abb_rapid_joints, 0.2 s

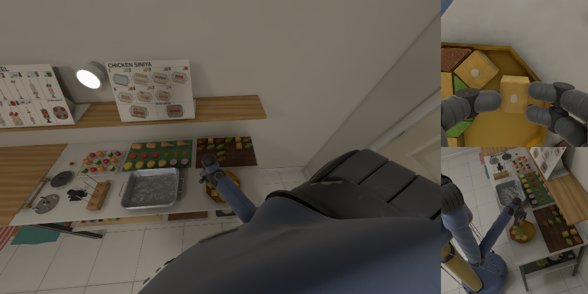R joints -10 6 -12 119 13 -109 -15, 505 -183 53, 0 1 -100, 96 28 0, 28, tips 0 -26 158, 15 24 159, -15 24 160. Torso joints 929. Base. Head -29 52. Camera 119 -41 949, 54 -30 -78, -48 -88 0
MoveAbsJ [-9.5,6.3,-12.5,119.4,13.1,-109.2,-15.2], vmax, fine, tool0;
g_MoveTo 27.6;
Set_thumb [0.0,-26.1,158.4];
Set_index [15.2,24.1,159.2];
Set_middle [-15.2,24.0,159.9];
Set_torso [929.5];
Set_base [0.0,0.0,0.0];
Set_head [-28.7,51.5];

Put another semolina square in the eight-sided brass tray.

MoveAbsJ [-9.9,6.1,-12.5,118.3,13.1,-107.6,-15.4], vmax, fine, tool0;
g_MoveTo 12.9;
Set_thumb [0.0,-22.9,156.3];
Set_index [15.2,20.6,157.6];
Set_middle [-15.2,20.6,158.7];
Set_head [-28.6,51.6];
